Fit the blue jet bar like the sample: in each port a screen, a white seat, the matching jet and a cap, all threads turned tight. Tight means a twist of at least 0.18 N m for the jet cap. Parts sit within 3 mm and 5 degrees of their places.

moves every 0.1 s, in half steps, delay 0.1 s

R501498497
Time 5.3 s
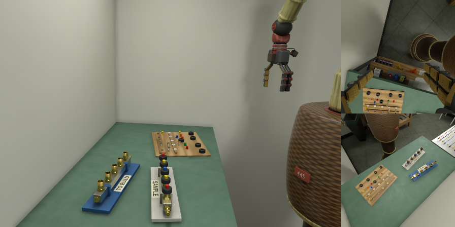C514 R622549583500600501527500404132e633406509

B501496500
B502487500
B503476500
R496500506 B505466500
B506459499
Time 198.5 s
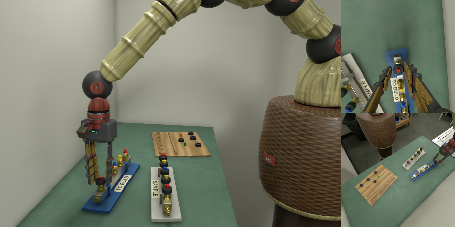C514 R450600448500600500401500515036e528462465

R503496503500390500500
R503496503500390500500
R501496502500392500500
R501496502500392500500
R501496502499390498500
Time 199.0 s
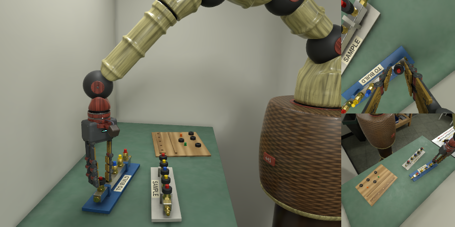C514 R450600448500600500444500417036e528461465

R501496502499390498500
R503496501500390500500
R503496501498390501500
R503496501498390501500
R501496502500390500500
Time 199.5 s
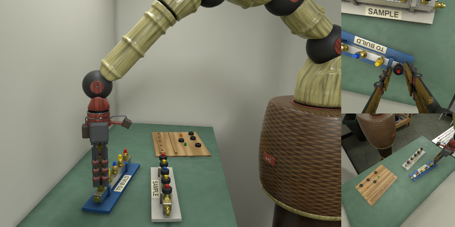C514 R449600448500600500533500406036e528461465

R501496502500390500500
R503496501500392500500
R503498501500392500500
R503496501498390501500
R503496501498390501500
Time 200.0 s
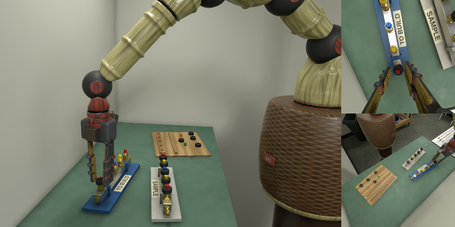C514 R449600448500600500598500480036e528462465

R503496501500390500500
R503496501500390500500
R500496500500390500500
R501496502500390500500
R503496501498390501500
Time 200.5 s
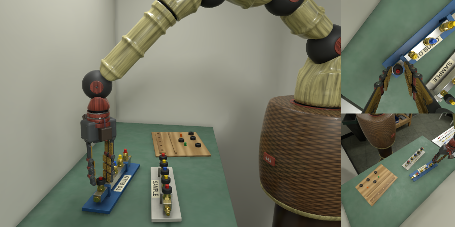C514 R449600448500600500568500574036e528462465

R504496500498392501500
R503496501500420500500
R503496501500464500500
R503496501500492500500
R503496501500500500487
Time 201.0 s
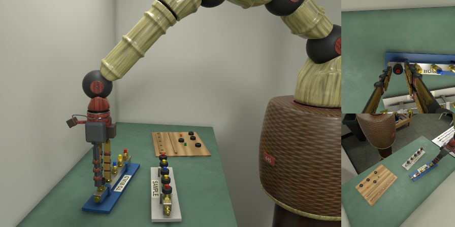C514 R449600448500600500507500600036e528461465

hold
hold
hold
hold
hold
hold
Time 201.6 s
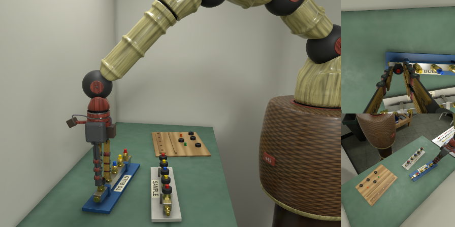C514 R449600448500600500507500600028e528461465

hold
R502496504500500500494
R502496504500528500500
R502496504500572500500
R502496504500600500500
R502496504500610500500
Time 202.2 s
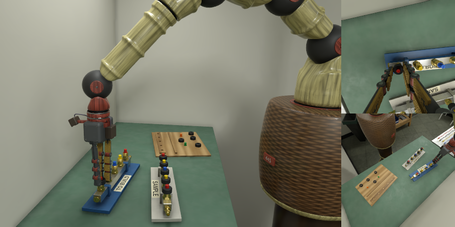C514 R449600448500600500531500595027e528461465

R502496504502612499500
R502496504502610499500
R502496506502610499500
R502496506502610499500
R502496506502610499500
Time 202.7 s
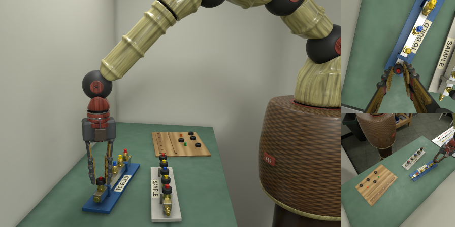C514 R449600448500600500597500523027e528461465

R502496506502610499500
R504496505500610500500
R504496505500610500500
R504496505502610499500
R504496505502610499500
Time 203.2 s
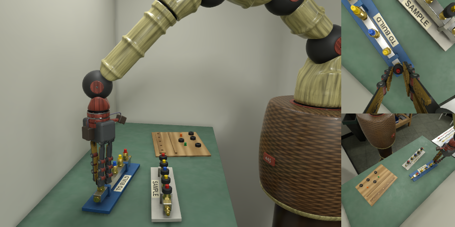C514 R449600448499600500570500428027e528461465

R504496505500610500500
R504496505500610500500
R504496505500610500500
R503498503500610500500
R503498503502610499500
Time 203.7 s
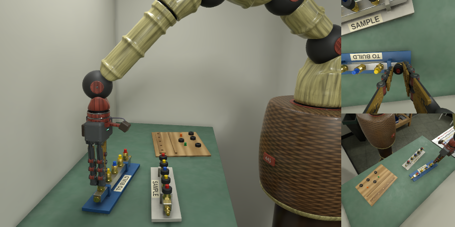C514 R449600448500600500474500403027e528461465

R503498503502610499500
R503498503500610500500
R503498503500610500500
R503498503500608500500
R503498503502608499500
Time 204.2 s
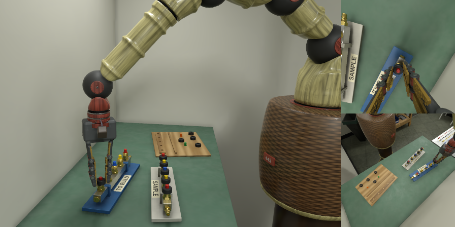C514 R449600448500600500404500472027e528461465

R503498503502610499500
R503498503500610500500
R503498503500610500500
R502498504500610500500
R502498504500582500500
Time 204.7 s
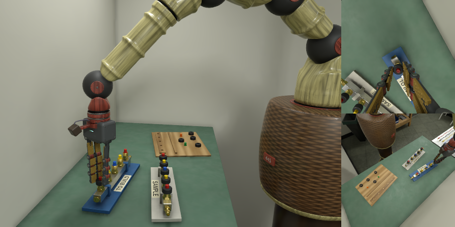C514 R449600448500600500426500568027e528461465

R502496504502536499500
R502496504502508499500
hold
R502496504500500500510
R502496504500498500509
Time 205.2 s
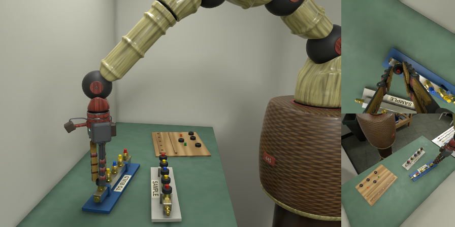C514 R449600448500600500457500590027e528462465

hold
hold
hold
hold
R503496501
R503496501500472500500
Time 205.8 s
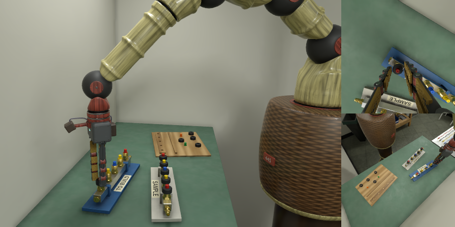C514 R449600449500600500456500590036e528462465

R503496501500428500500
R502496499498398501500
R503496501498390501500
R503496503500390500500
R503498503500392500500
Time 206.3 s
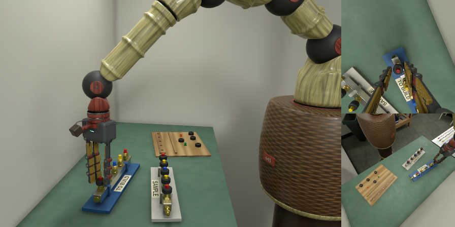C514 R450600448500600500410500544036e528462465

R503498501498392501500
R503496501498390501500
R501496502500390500500
R501496502500390500500
R503498501500390500500
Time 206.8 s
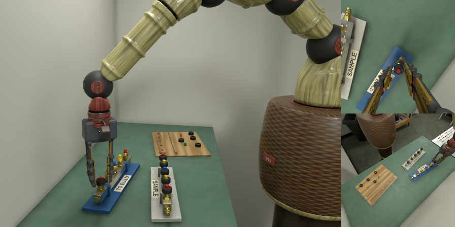C514 R450600448500600500416500446036e528461465

R503496503500392500500
R503496503500392500500
R501496502500390500500
R501498502499390498500
R501498502499390498500
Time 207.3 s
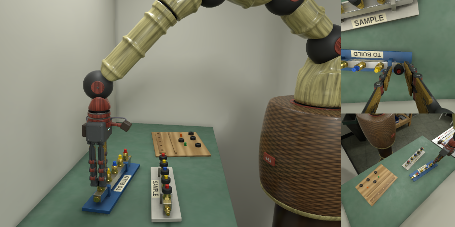C514 R450600449500600500503500400036e528461465

R501496502500390500500
R501494502498392501500
R503494501498392501500
R503496501500390500500
R502498499500390500500
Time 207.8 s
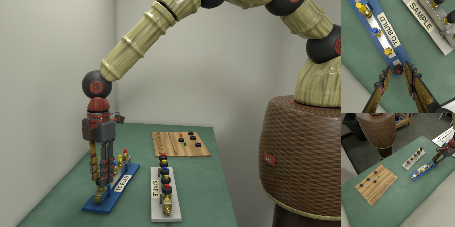C514 R449600449500600500587500451036e528462465

R502498499498390501500
R503496501498390501500
R503494501500392500500
R503496501500392500500
R503498501498390501500
